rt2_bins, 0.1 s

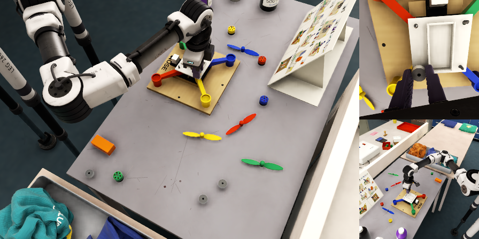R 667 102 87, 0 0 -100, -15 99 0, 20. Base. Camera 965 -440 896, -29 40 -87, 87 48 -7

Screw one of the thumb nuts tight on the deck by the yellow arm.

0 128 128 127 128 128 84 254 128 128 128
